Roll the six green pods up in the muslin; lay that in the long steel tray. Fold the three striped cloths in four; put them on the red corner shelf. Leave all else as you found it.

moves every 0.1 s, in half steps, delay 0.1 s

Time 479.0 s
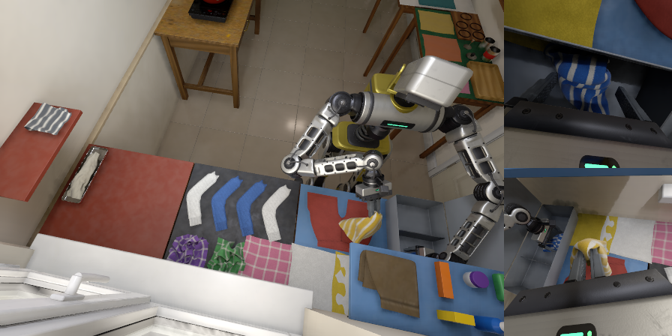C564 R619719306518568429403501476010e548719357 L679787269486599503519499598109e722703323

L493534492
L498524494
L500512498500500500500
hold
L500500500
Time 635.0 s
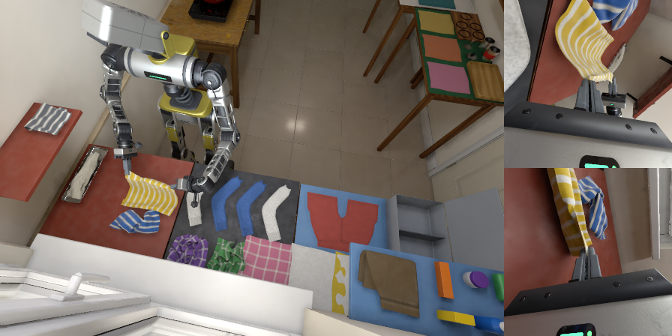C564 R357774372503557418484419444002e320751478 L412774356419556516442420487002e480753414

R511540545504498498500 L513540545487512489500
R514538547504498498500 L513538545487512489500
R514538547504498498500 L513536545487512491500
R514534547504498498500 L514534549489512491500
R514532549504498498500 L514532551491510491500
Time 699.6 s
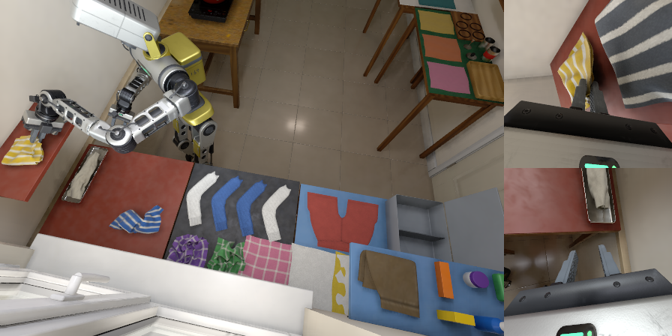C564 R325776437451577459414451511040e358756528 L293708377437565458554576537009e389686366

L506508506
hold
hold
hold
L498500506
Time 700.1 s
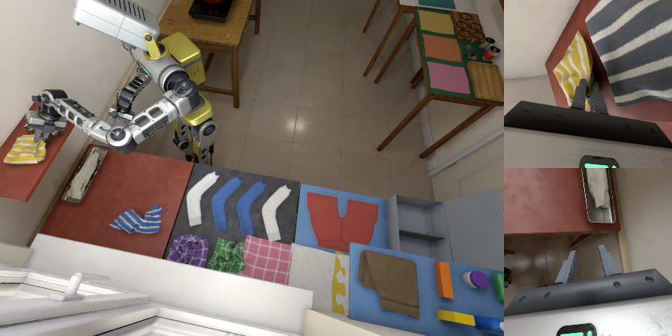C564 R325776437451577459414451511040e358756528 L294710378439567458556574537009e389686366

L497500510
L497498512
L499496512500500500510
L499496510500500500503
L500494504500500500508
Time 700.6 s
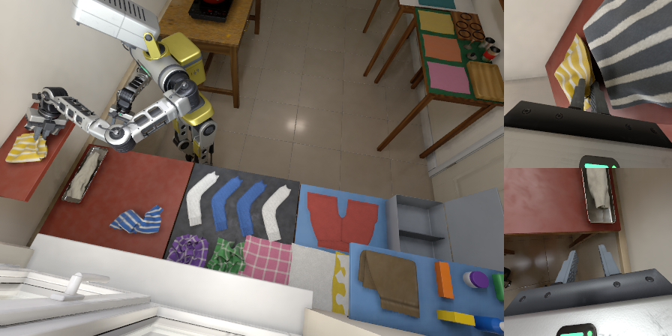C564 R325776437451577459414451511040e358756528 L293709381439567458556574537018e388686367

L502494502
L504492502
L513482507
L521472514500500500503
L525468516
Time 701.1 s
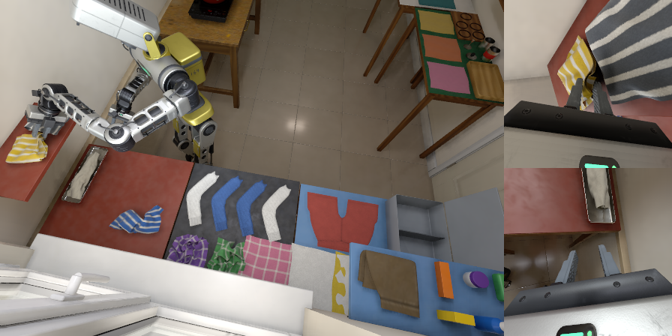C564 R325776437451577459414451511040e358756528 L295706382438567458556574537023e388685367

L525468516500500500503
L533468514496500504500
L543470511495500508500
L549472508493498513500
L547472509491500513504
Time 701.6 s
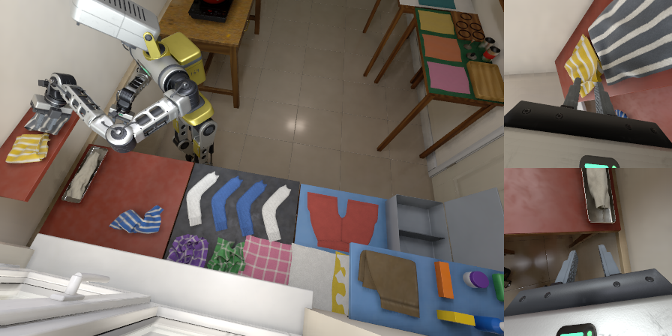C564 R325776437451577459414451511040e358756528 L305697386435563457552578535026e392681364

L537478507493500509500
L526486504496500506500
L512494501
hold
hold
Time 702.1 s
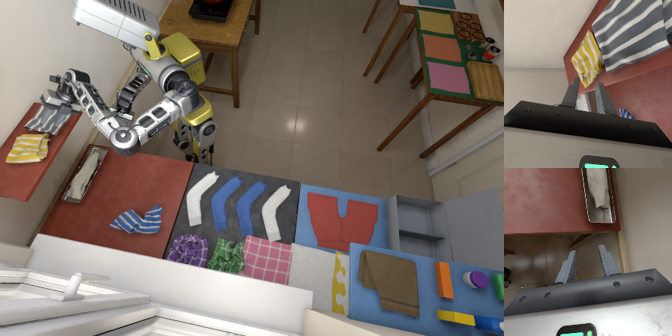C564 R325776437451577459414451511040e358756528 L313693387431556454546583532030e396680360

L500500502
B500500501
B500500507
B500500518
B500500532
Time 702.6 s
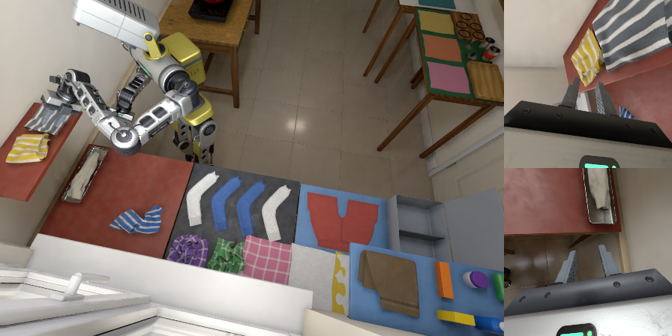C564 R326776436452577458413451510040e357756528 L314693386432556453546583532030e397680360

R502500498 L502500498 B500500544
B500500554
L502500498 B500500562
L502500498500498500500 B500500568
B500500572
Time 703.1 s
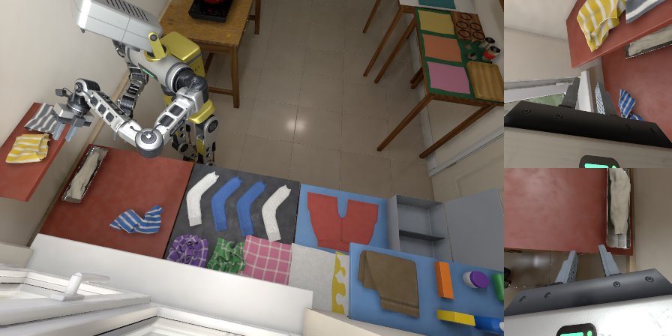C564 R335776419461577449413451493040e348756516 L333693368443556440539583541030e417680359

B500500574
B500500573
B500500569
B500500563
B500500556
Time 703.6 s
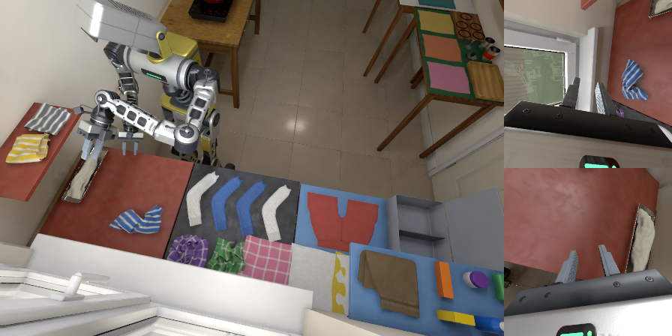C564 R352776399476577441419451469040e338756496 L364693349462556427526583550030e448680364

L498500500 B500500546
B500500535
B500500522
R498500500 L498500502 B500500509
L496500502
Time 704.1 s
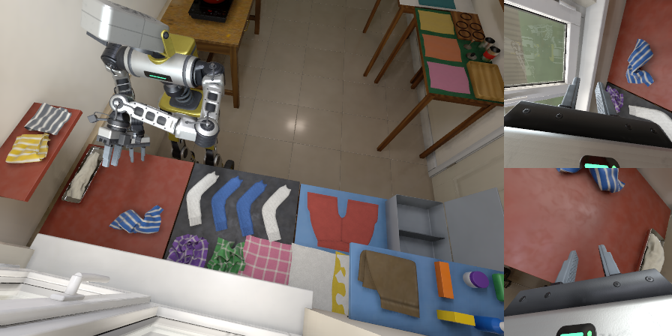C564 R362776391485577438424451458040e335756483 L381693343472556422519583553030e464680370

hold
hold
hold
L504518498504504496500
L508538495507510491500
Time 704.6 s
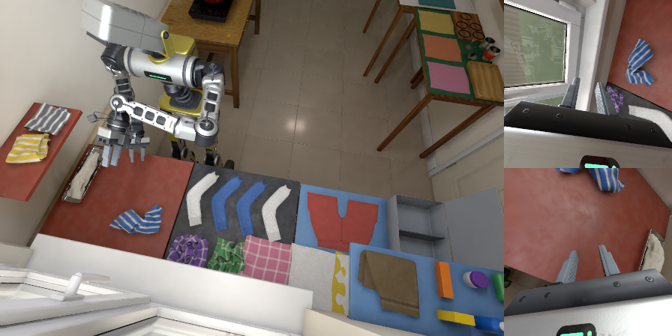C564 R362776391485577438423451458040e335756483 L381693343472557422519582553030e464680370

L512558493511516487500
L513570491513518485500
L515576491515520485500
L515576491515520485500
L517574491515520483500
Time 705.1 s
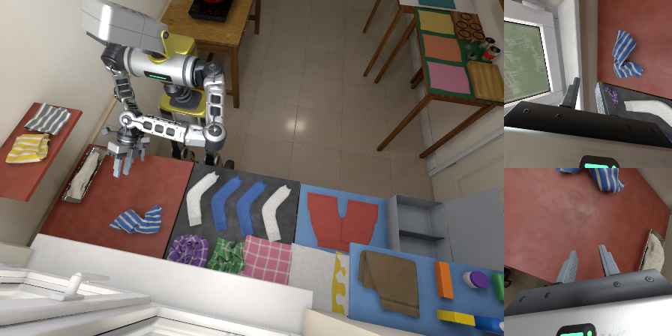C564 R362776391485577438423451458040e335756483 L384711341469569435538572558030e471687370

L515574491515520483500
L515574491515520485500
L517574491515520485500
L518574493515520483500
L514574493515520483500
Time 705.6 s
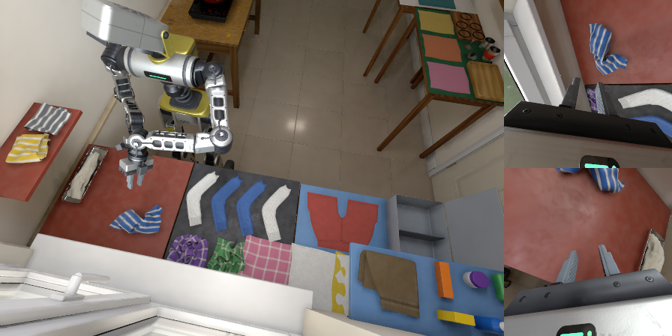C564 R362776391485577438423451458040e335756483 L389732338470582451560556557030e477695371

L513574491515522485500
L512576493515522485500e498514502
L512574493515524483500
L510572493515526483500
L508574493515526485500
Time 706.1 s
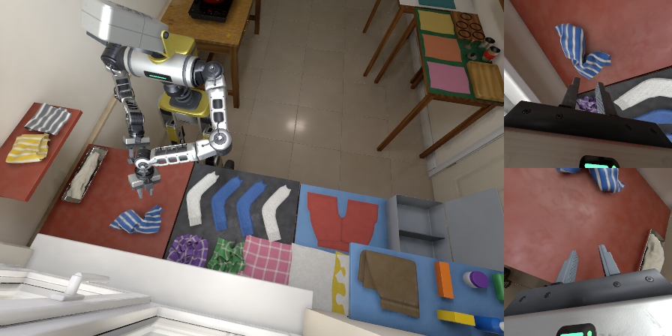C564 R362776391485577438423451458040e335756483 L392753336475592470579537549030e476700372

L508574493515524485500
L508574493515524483500
L508574493515526483500
L507574491515526483500
L508570493513524485497
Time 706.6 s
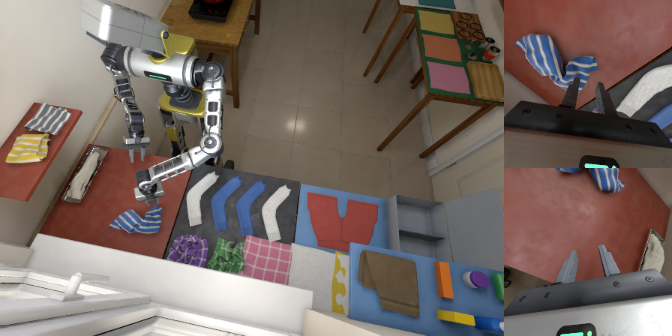C564 R362776391485577438423451458040e335756483 L394773334485598490593517532030e467707373

L506554496511520489500
L506538496507514491500
L504518498
L502506500
hold
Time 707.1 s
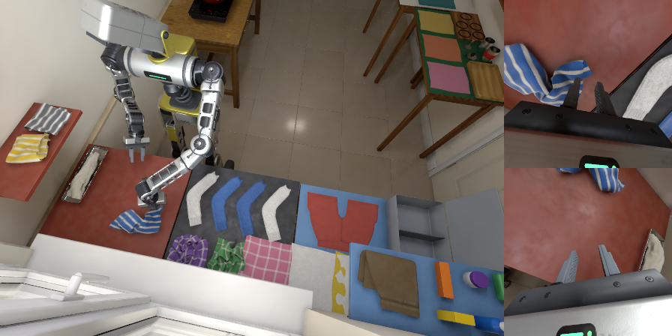C564 R362776391485577438423451458040e335756483 L396784333493600499598507520027e456712375

hold
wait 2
L500506500500498498500
L498516500500496498500
L498526502502494498500
L500530500500492498500
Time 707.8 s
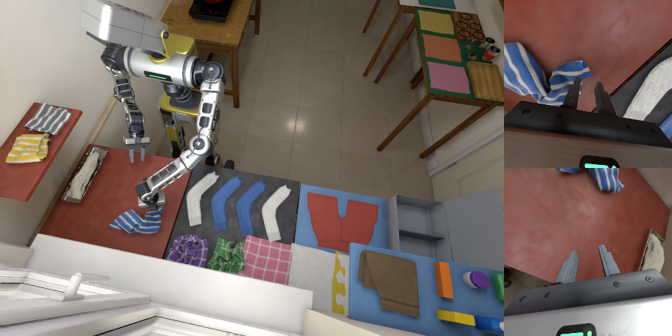C564 R362776391485577438423451458040e335756483 L395787333494600499597506522027e455712376

L500532502500490498500
L498532502500490498500
L500526500500494498500
L500518502500496500500
hold
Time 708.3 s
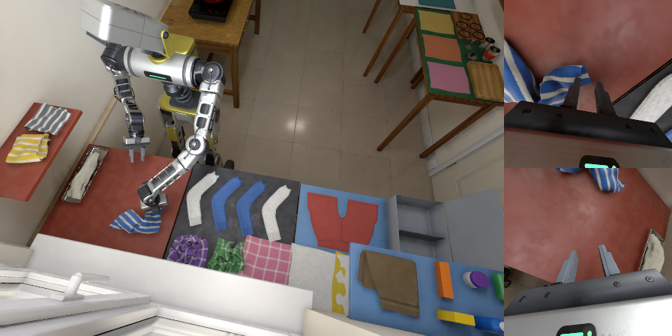C564 R362776391485577438423451458040e335756483 L395795334496600499596504529027e450716378

hold
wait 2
L500502500
L500510500
L500514500
L498506500
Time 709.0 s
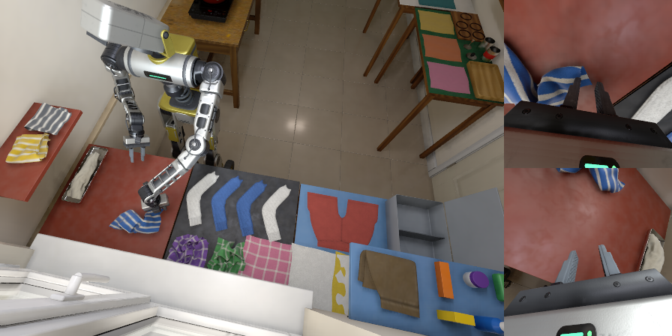C564 R362776391485577438423451458040e335756483 L396796334496600498595505530027e450717379

hold
L500500500
L500502500
L500504500
L500504500500500500496
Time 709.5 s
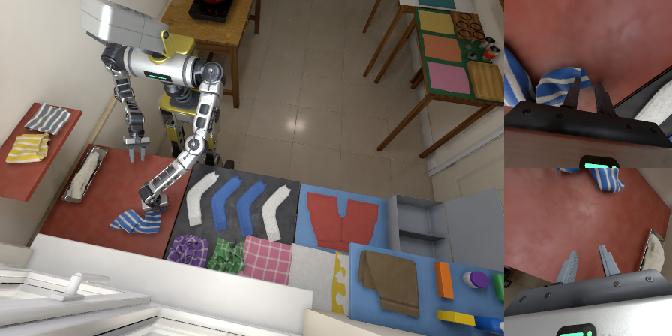C564 R362776391485577438423451458040e335756483 L395797334496600498595505530027e449718379

L500504500
L500502500500500500496
L500502500500500500495
L502504500500500500494
hold
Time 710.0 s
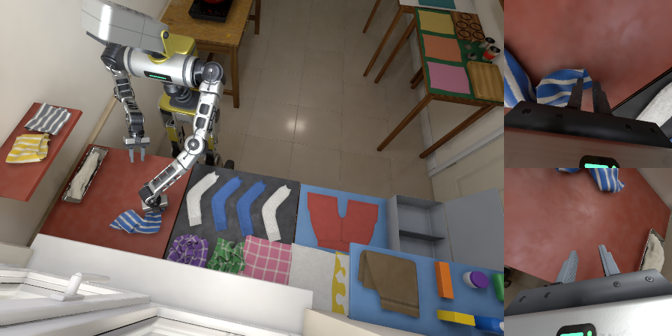C564 R362776391485577438423451458040e335756483 L395798334495600498595505530015e449718379

L502504500500500500497
L502506500
L502506502500500502497
hold
L504506502500500502497
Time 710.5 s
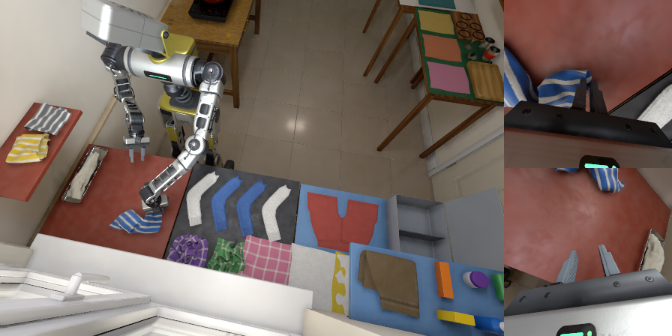C564 R362776391485577438423451458040e335756483 L395798334494600498595507530008e449718379

hold
L502506500500500502505
hold
L502506502500500502495
L502506502498500502500
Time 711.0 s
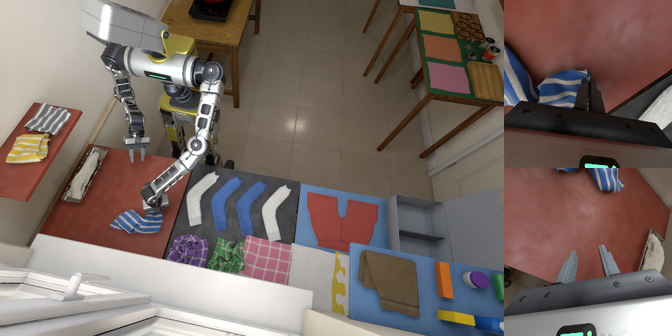C564 R362776391485577438423451458040e335756483 L395798334492600498595509529004e451718379

L502506500498500502500
L502506500500500502500
hold
hold
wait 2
L502500500
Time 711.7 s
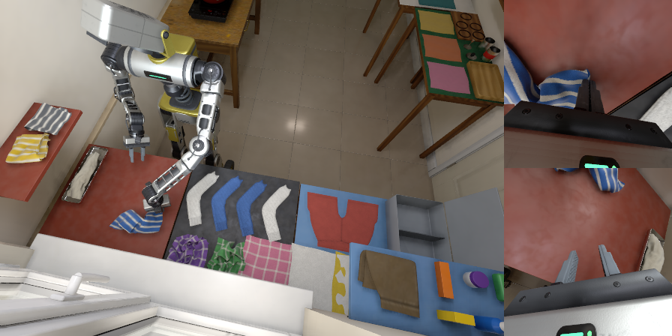C564 R362776391485577438423451458040e335756483 L395798334489599497595511530001e453719379

L500492500
L498480500500500498500
L498470500
L498468500502500498500
L498470500
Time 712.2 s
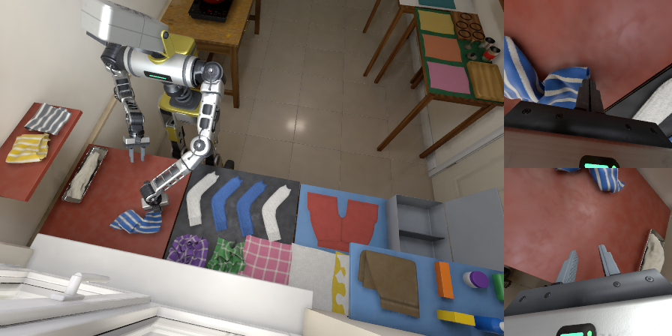C564 R362776391485577438423451458040e335756483 L395793334491600497595510530001e455717378

L498476498500498498500
L500484498
L500492500
hold
hold
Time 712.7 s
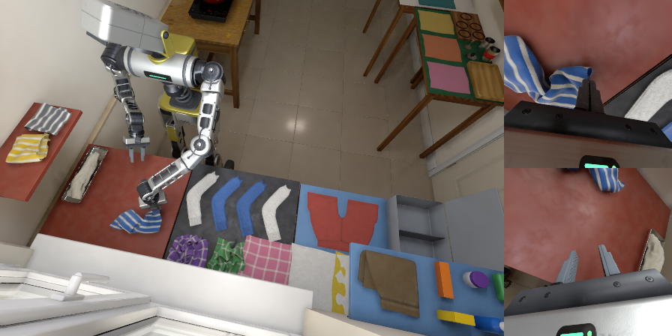C564 R362776391485577438423451458040e335756483 L395789334492600497595509530001e455714376

L494484498498500504500
L488468497497498508500
L482452495495494510500
L480442495493492515500
R502494496498500496500 L478436496493492517500
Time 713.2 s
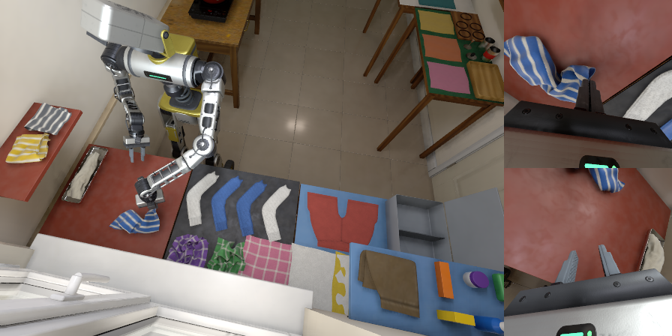C564 R362776391485577438423451458040e335756483 L392780333486599493593516533001e458712375

R503488490493502490500 L477434494493492517500
R503484486491504487500 L479434493491492517500e525474490
R505482484489504485500 L482434495491492517500
R505478482487504483500 L486432497491490517500
R505478482487502483497 L488432495487488519500
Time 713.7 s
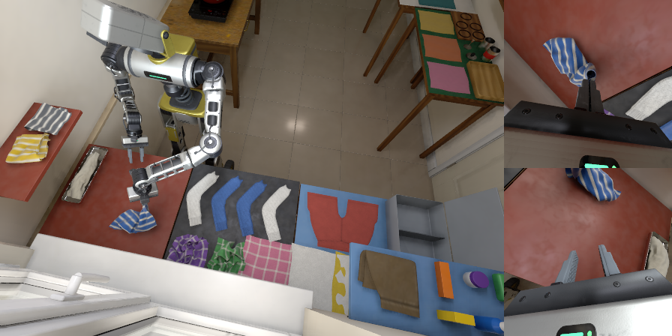C564 R363772387491573432417457464040e335756484 L386762332471594484586533538001e466706373

R505478482487502483500 L492432495486488521500
R505478482487504481500 L494430494486488521500
R505478482489504481500 L496428496486486523500
R505478482489502483500 L498430496486486523500
R505476480487504483500 L498430496486486521500
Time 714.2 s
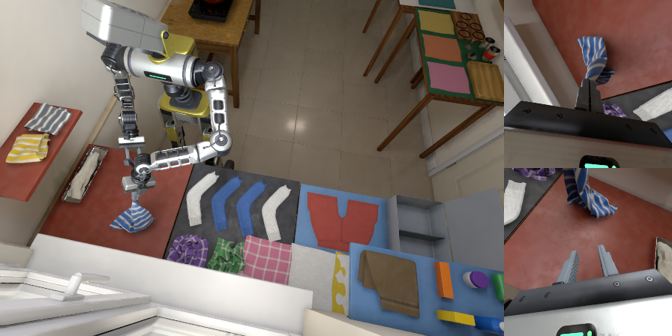C564 R364766382501565424410468471037e335756485 L384742330456583467572555542001e476702372

R505478482487504483500 L498430496486486521500
R505478482487504483500 L500430496486488521500
R505478482487504483497 L502430496486488521500e524484502
R505478482489502483500 L502428498485488519500
R503478482489502483500 L504430498487488517500
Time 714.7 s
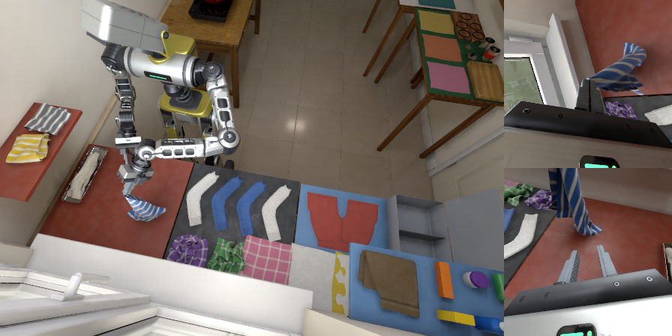C564 R366760377508555417404480478034e336757485 L384722329446567450554574541001e483699373

R503476482487504483500 L504430498487488519500
R505476482487504481500 L506430498487488519500
R505476482487504481500 L506430498487490517500
R503478484489504483500 L506430498487490517500
R501484488491502489500 L504446500489492515500
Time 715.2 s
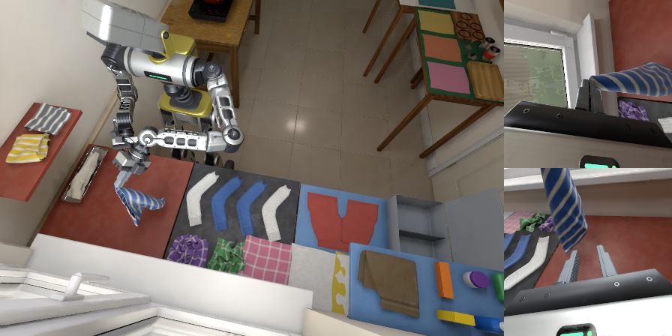C564 R367753372514542410402495483034e339757484 L386703329442551436536586536001e486696374

R501488492493502490500 L504464500493494509500
R502494494 L502482498
L500494500
R500500500 L500500500500500502500
hold
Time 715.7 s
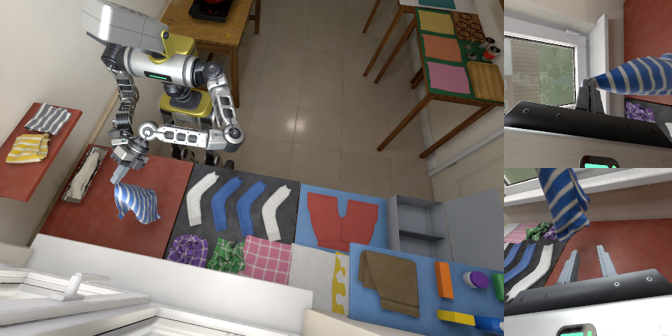C564 R367751370515538409401500484034e340758484 L386696329442544432529590533001e486695373

hold
hold
hold
hold
hold
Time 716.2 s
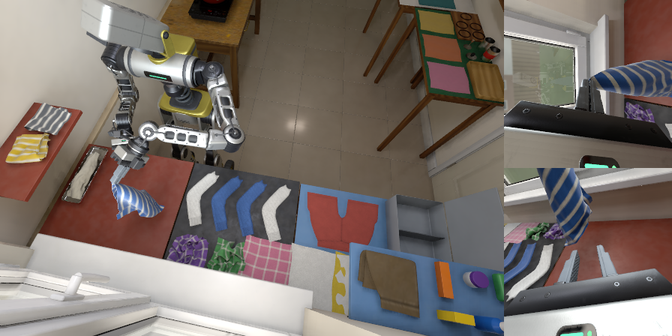C564 R367751370515538409401500484034e340758484 L386696329441544432529590533001e487695374

hold
hold
hold
hold
hold
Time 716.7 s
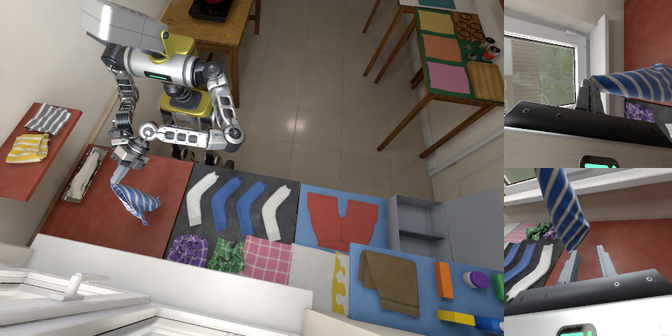C564 R367751370515538409401500484034e340758484 L386696329441544432529590533001e487695374

hold
hold
hold
hold
hold
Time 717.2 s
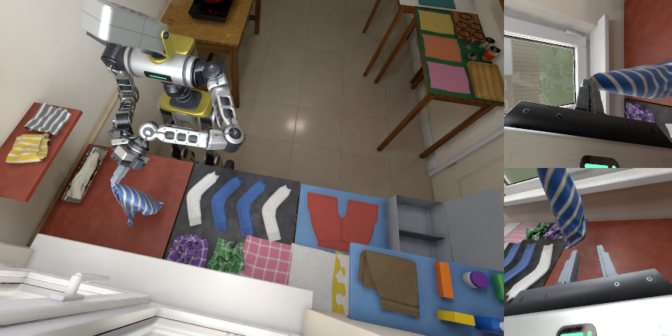C564 R367751370515538409401500484034e340758484 L386696329441544432529590533001e487695374

hold
hold
hold
hold
hold
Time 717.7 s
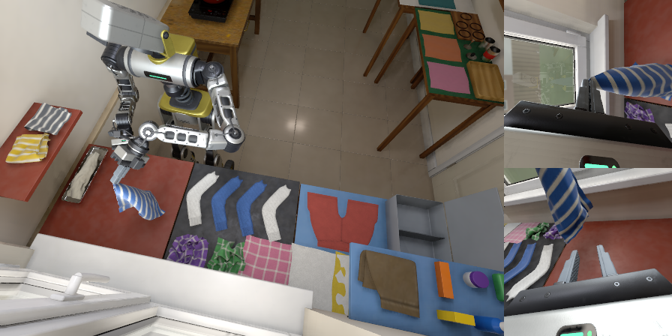C564 R367751370515538409401500484034e340758484 L386696329441544432529590533001e487695374

hold
hold
hold
hold
hold
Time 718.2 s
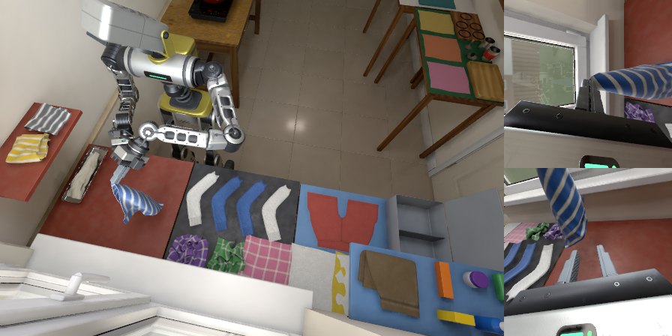C564 R367751370515538409401500484034e340758484 L386696329441544432529590533001e487695374

hold
hold
hold
hold
hold
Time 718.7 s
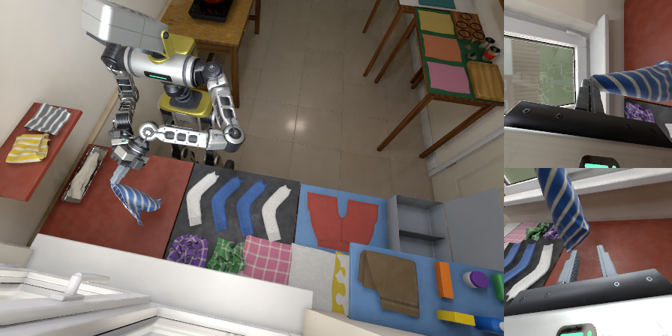C564 R367751370515538409401500484034e340758484 L386696329441544432529590533001e487695374

hold
hold
hold
hold
hold
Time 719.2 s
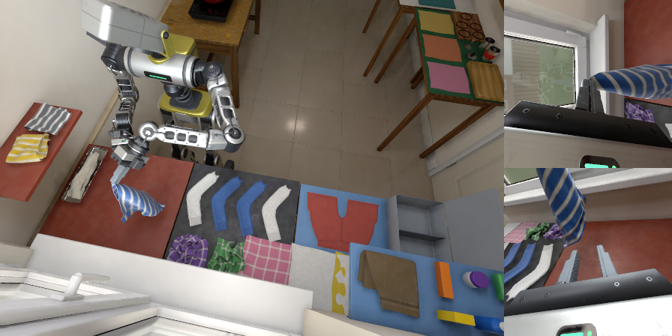C564 R367751370515538409401500484034e340758484 L386696329441544432529590533001e487695374

hold
hold
hold
hold
hold
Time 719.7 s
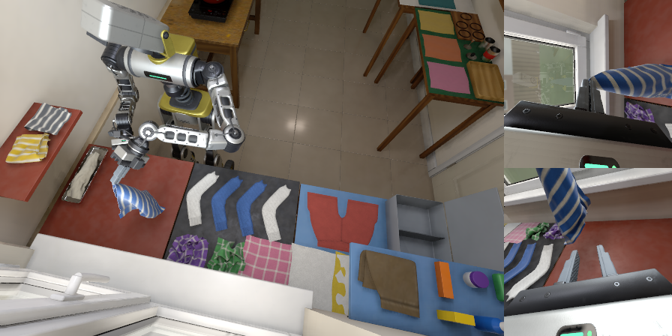C564 R367751370515538409401500484034e340758484 L386696329441544432529590533001e487695374

hold
hold
hold
hold
hold
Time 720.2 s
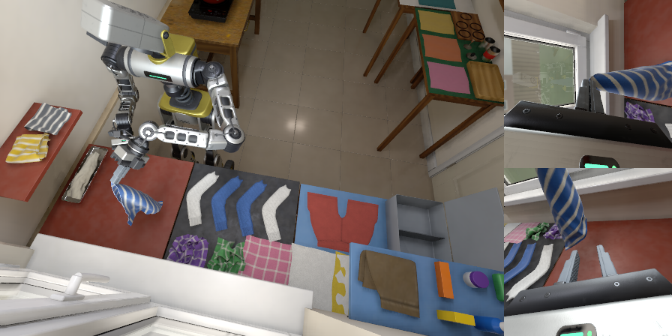C564 R367751370515538409401500484034e340758484 L386696329441544432529590533001e487695374

hold
hold
hold
hold
hold
